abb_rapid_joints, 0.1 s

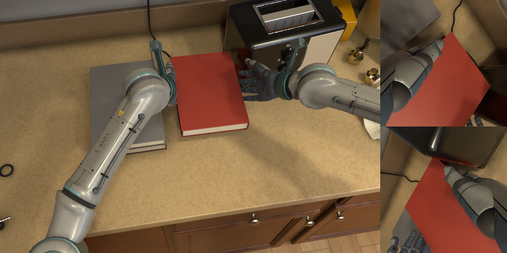R joints 135 21 51 91 -36 -24 134, 623 108 186, 21 97 -13, 56 -23 -80, 26, tips 55 104 74, 27 140 92, 5 150 96, -17 143 91, -40 120 81. L joints 117 63 80 97 -57 -69 142, 631 181 182, 37 -86 -34, -46 -49 74, 26, tips 56 -104 75, 26 -140 92, 5 -149 97, -17 -142 93, -39 -120 81. Torso joints 733. Camera 103 234 888, 48 -3 -87, -7 -100 0
T_ROB_R: MoveAbsJ [135.0,20.9,51.1,91.2,-36.4,-23.9,133.6], vmax, fine, tool0;
T_ROB_R: g_MoveTo 26.3;
T_ROB_R: Set_thumb [55.5,103.7,74.3];
T_ROB_R: Set_index [27.1,140.0,91.9];
T_ROB_R: Set_middle [4.8,150.0,96.1];
T_ROB_R: Set_ring [-17.1,142.7,91.2];
T_ROB_R: Set_little [-39.6,120.2,81.3];
T_ROB_L: MoveAbsJ [116.9,63.3,80.0,96.9,-56.8,-68.8,141.9], vmax, fine, tool0;
T_ROB_L: g_MoveTo 26.0;
T_ROB_L: Set_thumb [55.9,-103.8,74.5];
T_ROB_L: Set_index [26.4,-140.2,91.7];
T_ROB_L: Set_middle [4.9,-149.4,97.3];
T_ROB_L: Set_ring [-17.3,-141.6,92.6];
T_ROB_L: Set_little [-39.5,-119.6,81.3];
Set_torso [733.1];

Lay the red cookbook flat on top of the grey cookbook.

T_ROB_R: MoveAbsJ [132.5,21.7,53.9,91.6,-36.4,-20.1,131.9], vmax, fine, tool0;
T_ROB_R: g_MoveTo 11.5;
T_ROB_R: Set_thumb [55.8,104.4,74.3];
T_ROB_R: Set_index [26.3,140.2,91.7];
T_ROB_R: Set_middle [5.7,136.2,109.8];
T_ROB_R: Set_ring [-17.4,125.6,108.0];
T_ROB_R: Set_little [-38.2,110.7,91.0];
T_ROB_L: MoveAbsJ [115.8,63.2,80.8,97.9,-55.7,-64.9,141.6], vmax, fine, tool0;
T_ROB_L: g_MoveTo 11.2;
T_ROB_L: Set_thumb [56.0,-104.0,74.7];
T_ROB_L: Set_index [26.3,-140.2,91.7];
T_ROB_L: Set_middle [4.8,-137.0,109.1];
T_ROB_L: Set_ring [-16.7,-128.6,105.4];
T_ROB_L: Set_little [-39.5,-109.4,91.5];
